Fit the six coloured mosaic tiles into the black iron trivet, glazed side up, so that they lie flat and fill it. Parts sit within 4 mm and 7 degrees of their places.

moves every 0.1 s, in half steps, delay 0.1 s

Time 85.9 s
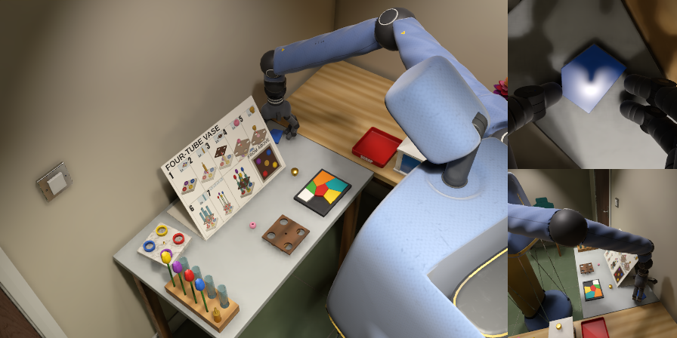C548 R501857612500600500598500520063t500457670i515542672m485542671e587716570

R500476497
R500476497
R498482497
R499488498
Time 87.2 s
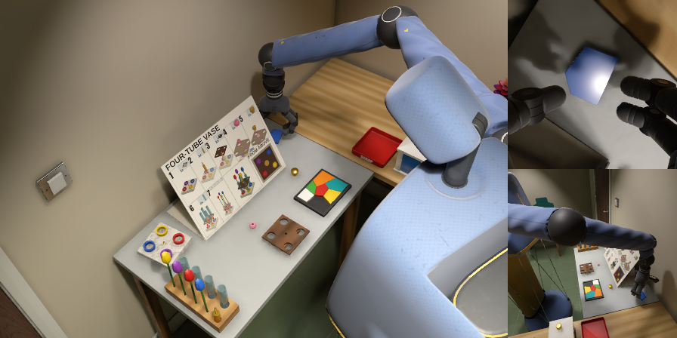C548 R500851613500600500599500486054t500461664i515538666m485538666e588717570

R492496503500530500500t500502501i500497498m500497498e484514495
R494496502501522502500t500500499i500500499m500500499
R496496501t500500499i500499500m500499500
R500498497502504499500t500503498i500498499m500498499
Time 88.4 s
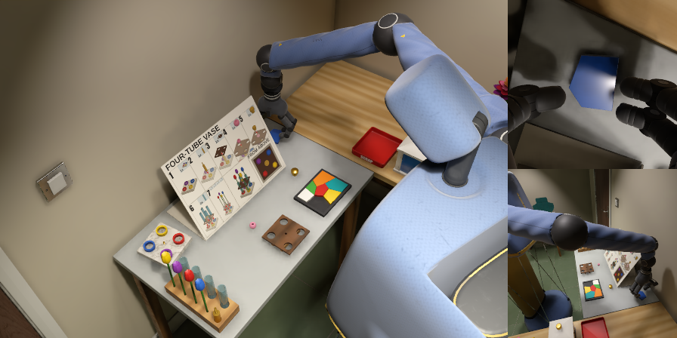C548 R498857615500600500594500466052t500462662i515536663m485536663e585722569

R500514497
R500508497
R500504497
hold
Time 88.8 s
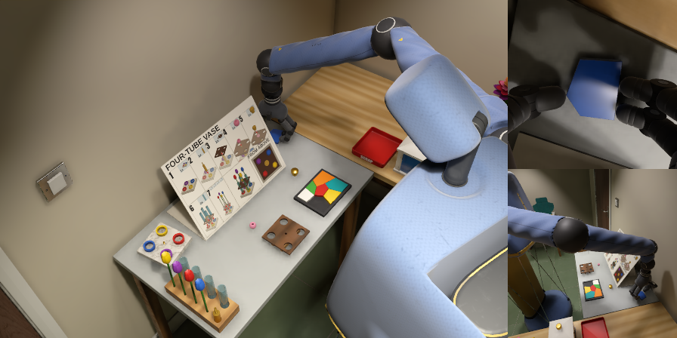C548 R499860615500600500594500466052t500462662i515536663m485536663e585724569

hold
hold
Rt500505497i500495497m500495497
hold
hold
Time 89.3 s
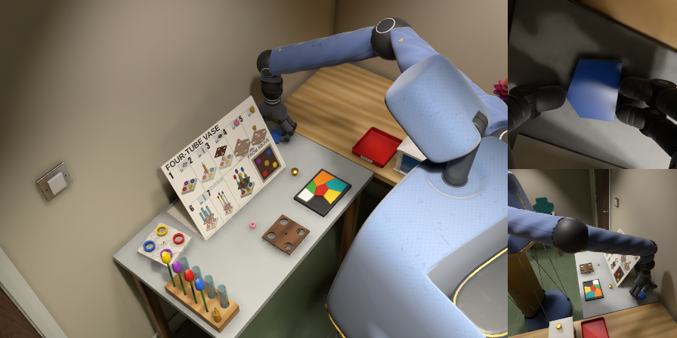C548 R499860615500600500594500466048t500464660i515534662m485534662e585724569

Rt500499500i500496499
Rt500499501i500498499m500498499
Rt500504500i500496498m500495498
Rt500508498i500494497m500493497
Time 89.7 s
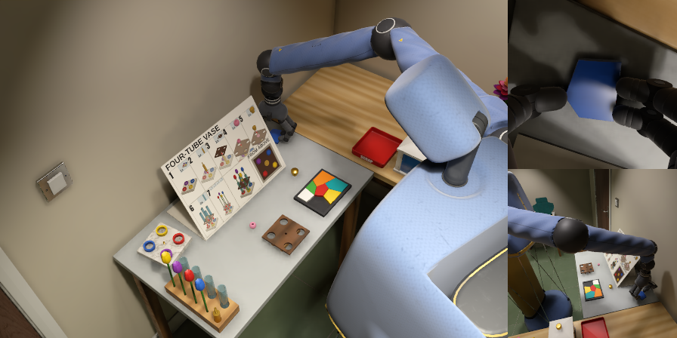C548 R499860615500600500594500466045t500463660i515532660m485532660e585724569

Rt500509498i500494498
Rt500510496i500493498m500492498
hold
hold
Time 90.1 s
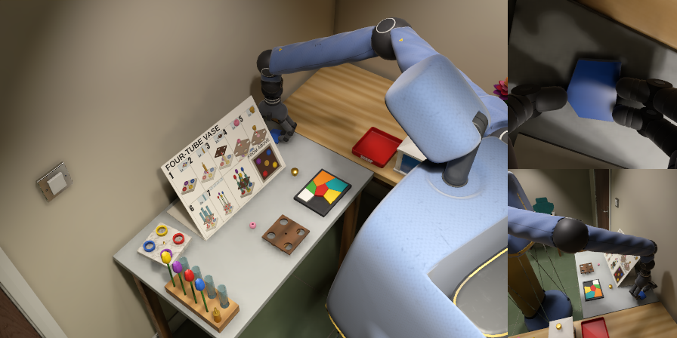C548 R499860615500600500594500466045t500464661i515532660m485532660e585724569

R499496496
R499494496
R500492497
R499488498
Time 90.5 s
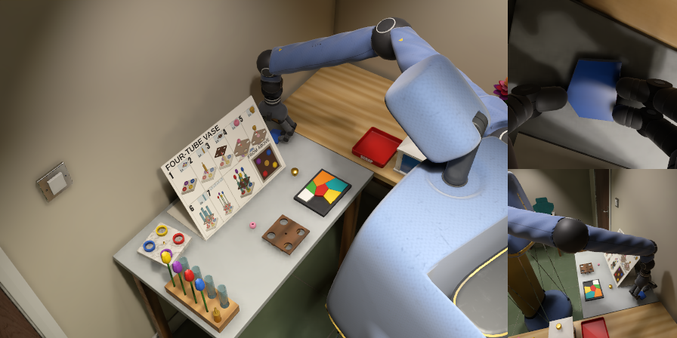C548 R499860615500600500594500466045t500464660i515532660m485532660e585724569

R500482497
R501476494
R506464488
R510454477504504502500
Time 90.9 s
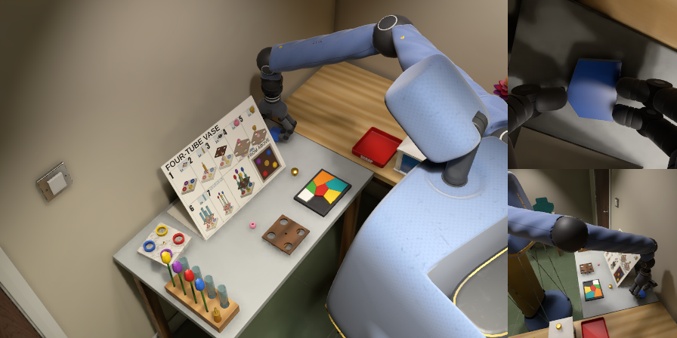C548 R499856614500600500594500466045t500464661i515532660m485532660e587721570

R521452459512516509500
R531460441518526517500
R538468431523536523500
R539474423525548529500e626506510
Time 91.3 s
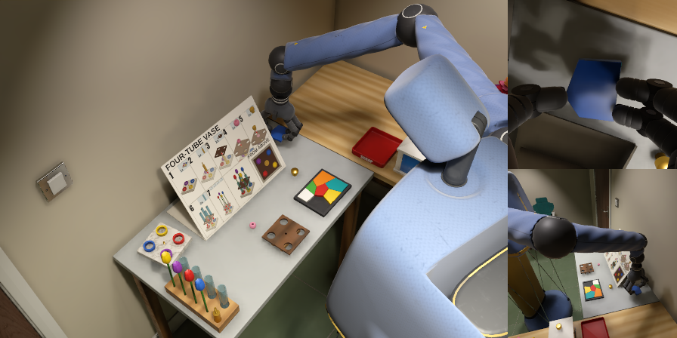C548 R505847604491599513586515451045t500464660i515532660m485532660e609717574

R542482416524556535500
R545486411520560540500
R548490408512562539500
R550492404495564534500e576538490
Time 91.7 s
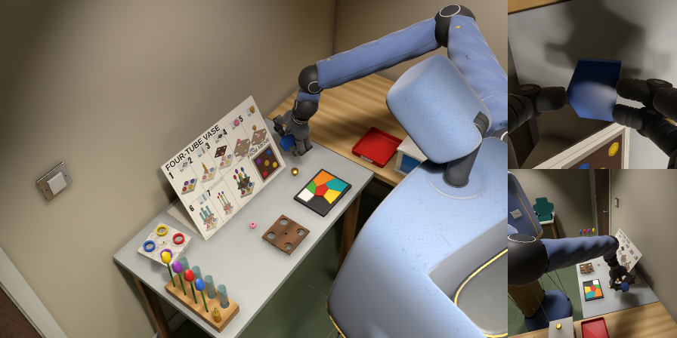C548 R514844586476591535551542425045t500464660i515532660m485532660e633722573

R550496400485566529500e554532492
R547498399479566526500e541526494
R545502401474566519500e522524496
R540502404467564513500e505518496
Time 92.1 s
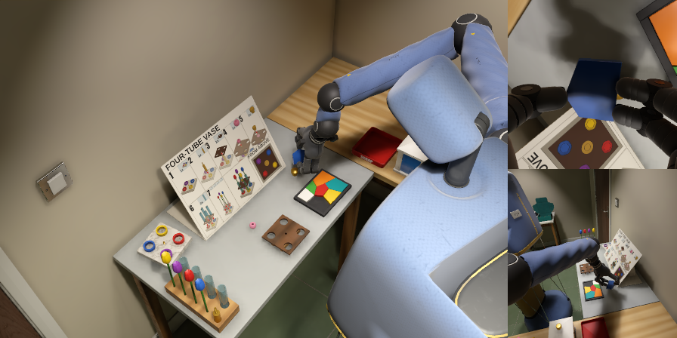C548 R524844566475590535502536407045t500464660i515532660m485532660e641727572

R536506408462562503500e488512501
R531508411458562494500e472508503
R526512415456562485500e459506506
R521514419458558481500e442486506
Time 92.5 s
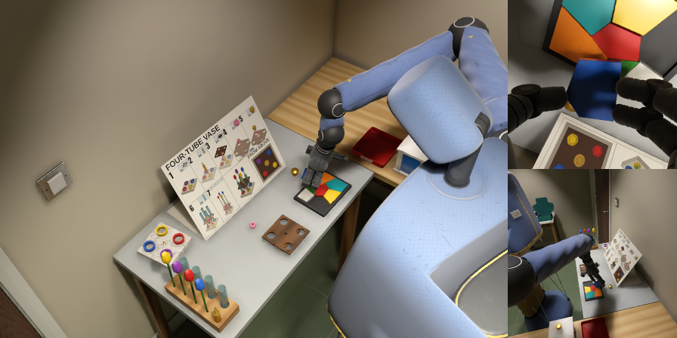C548 R531846547487598517459510409045t500464660i515532660m485532660e636729572

R516518422466550481500e442484506
R509524433476536485500e442484503
R505528446487520490500e454482505
R501524469494510495500e471492502
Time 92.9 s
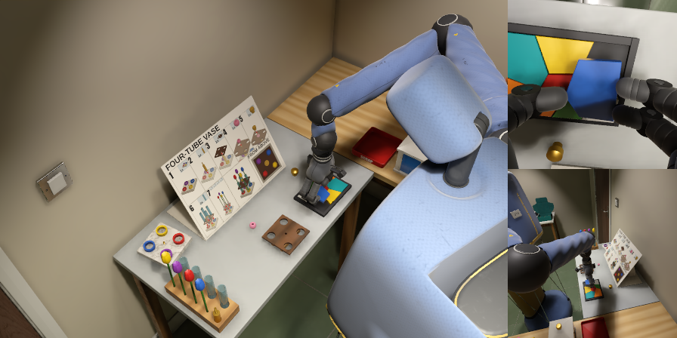C548 R534851533499600502437500423045t500464660i515532660m485532660e625725573

R501520482
hold
hold
R499498498
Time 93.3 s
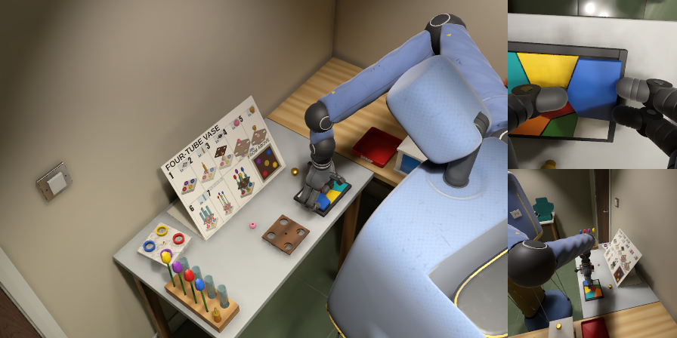C548 R534854531499600500435500424045t500464660i515532660m485532660e623726573

hold
hold
R499498498t500510495i500494498
R499500498500502500500
R499502498
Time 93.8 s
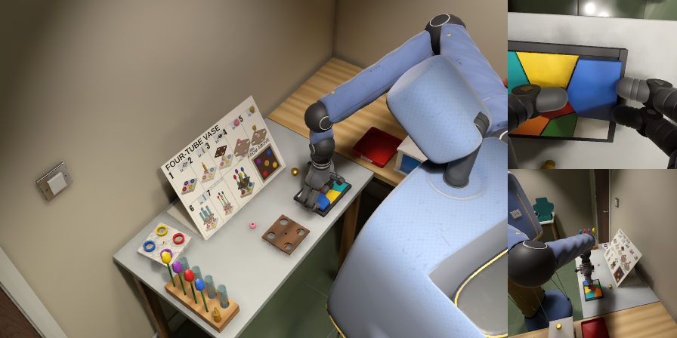C548 R534855531500600500435500424045t500464660i515532661m485532661e623727573

R500504497
R500504497501500502500
R500504497
R499504498
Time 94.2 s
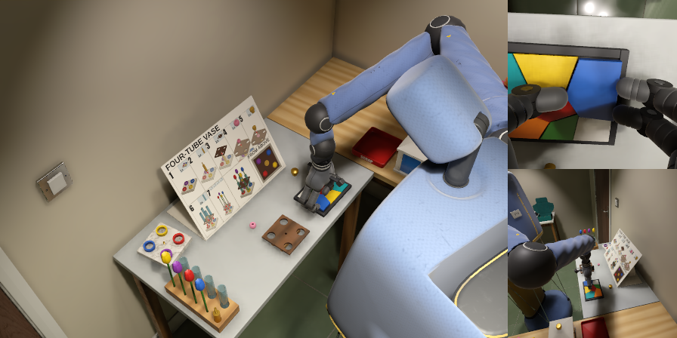C548 R534856531499600500435499424045t500464660i515532661m485532661e623728573

R499504498
hold
R499500496
hold
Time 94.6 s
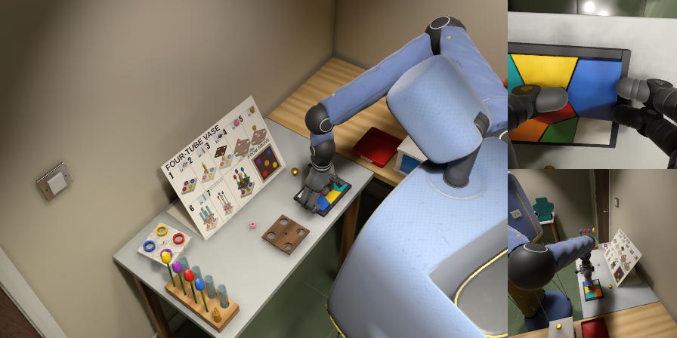C548 R534857531499600500435499424045t500464660i515532661m485532661e623728573

hold
R499496498
hold
Rt500507497i500495499m500494498
R500498497t500502499i500498500m500498499
Rt500499501i500501500m500501500
Rt500498503i500502500m500502500
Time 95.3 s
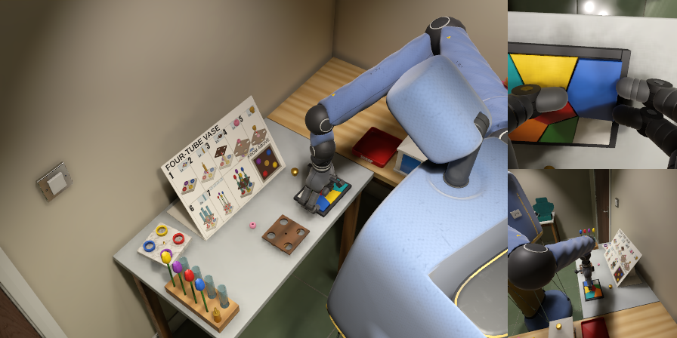C548 R534857531499600500435499424045t500464660i515532661m485532661e623729573

hold
hold
hold
R499496498
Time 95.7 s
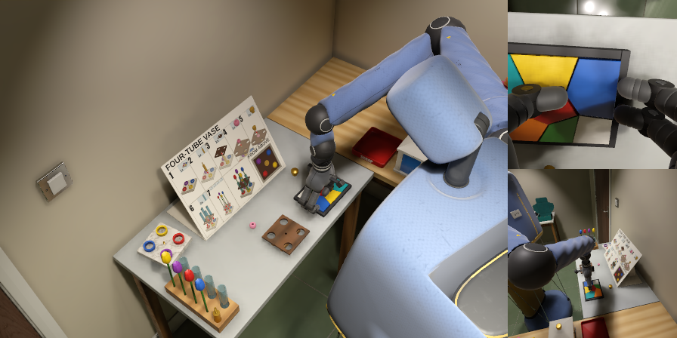C548 R534857531499600500435500424047t500464662i515534661m485534661e623728573

R499490498t500498501
R500480497
R500474497t500500498i500502501m500502501
R500480497t500501498
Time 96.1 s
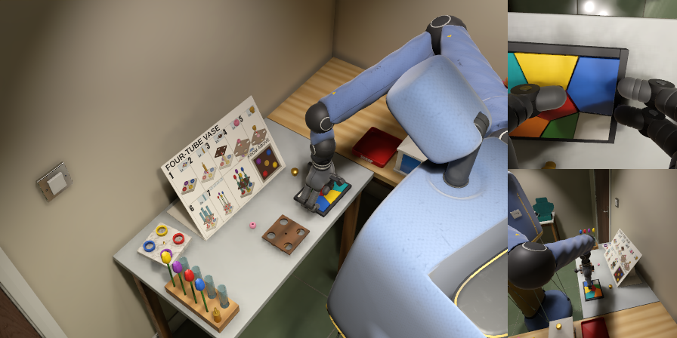C548 R534854531499600500435499424049t500462662i515534661m485534661e624727573

Rt500501498
hold
R499498498
R499494498t500498503i500504506m500504506
R500474497503500500500t500493512i500512516m500512516
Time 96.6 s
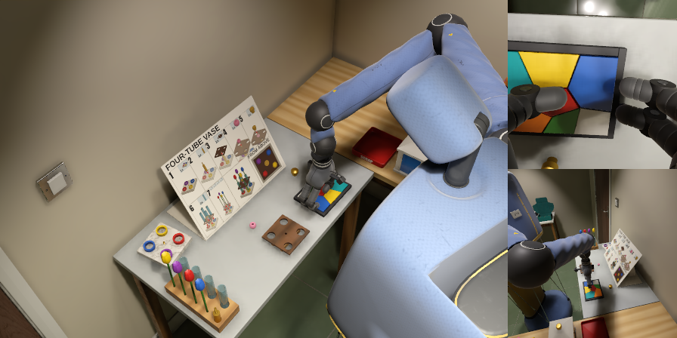C548 R534853531499600500435499424050t500463661i515536662m485536662e624726573

R500452497504500502500t500481516i500515514m500515514
R499430496508500507500t500475512i500521509m500521509e520458503
R499416496513500510500i500516503m500516503e525448503
R502410496514500512500e522432503
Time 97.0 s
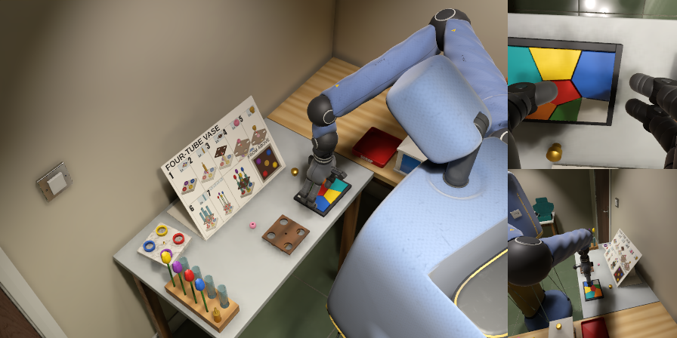C548 R534842531495600504435500424090t500442677i515555677m485555677e627718574

R500412497514500512500e510414500
R499426496512500509500e509424498
R498436497509500506500
R499458496504500502500
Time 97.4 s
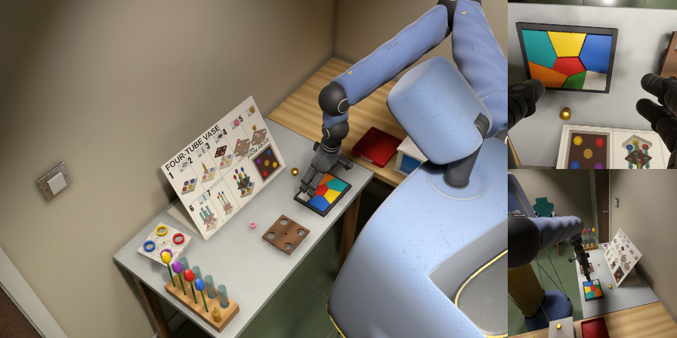C548 R534826531487598514435502424104t500436677i515562678m485562678e628703574

R499468498501500502500
R499482498
hold
R500498497
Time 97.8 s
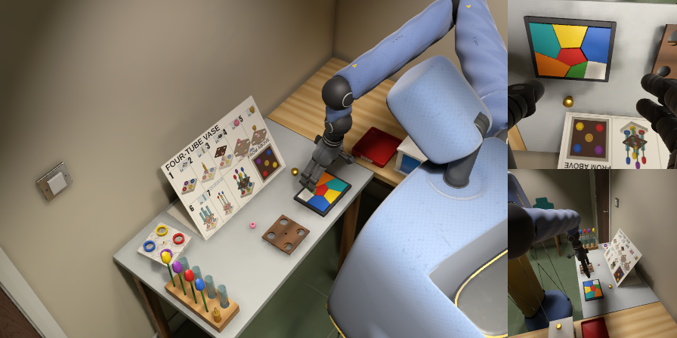C548 R534820531486598515435502424104t500436677i515562678m485562678e629700573

hold
hold
hold
hold
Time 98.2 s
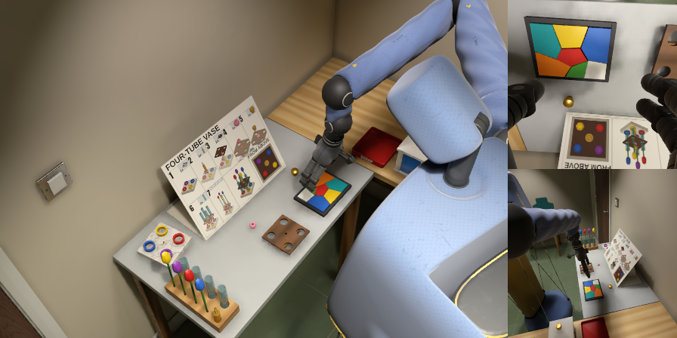C548 R534820531486598515435502424104t500436677i515562678m485562678e629700573

hold
hold
hold
hold
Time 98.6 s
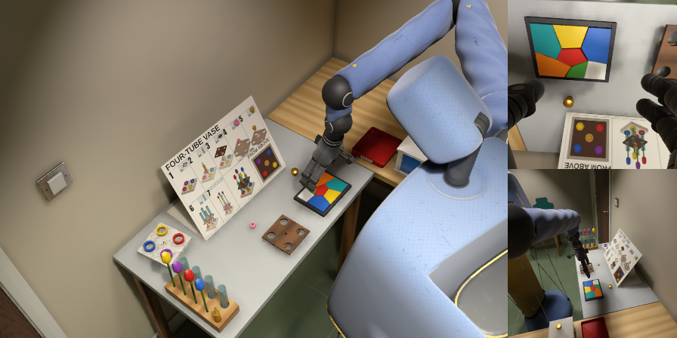C548 R534820531486598515435502424104t500436677i515562678m485562678e629700573

done
